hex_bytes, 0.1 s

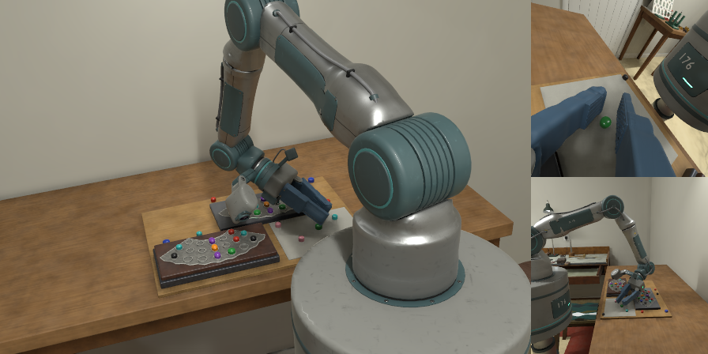R 68 706 1140, 76 48 -44, -43 -14 -89, 20. Base. Camera 755, -4 47 88, 100 8 0

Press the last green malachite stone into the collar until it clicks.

800800800800800800C7E800800800
